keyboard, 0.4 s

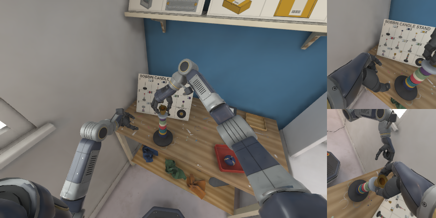R -4 441 442, 0 100 0, -98 0 -19, 35, tips 15 22 124, 24 72 125, 6 73 125, -10 40 66, -21 39 59. L -158 510 413, 59 77 25, 39 0 -92, 43, tips 16 -7 125, 15 -87 126, 6 -44 74, -10 -40 66, -21 -38 59. Base. Camera 706, 0 70 71, 100 0 0

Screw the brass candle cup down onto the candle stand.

R> a1 s1 q9 x19 thumb 0 5 -1 index 0 -2 0 middle 0 -2 -1 little 0 0 -1
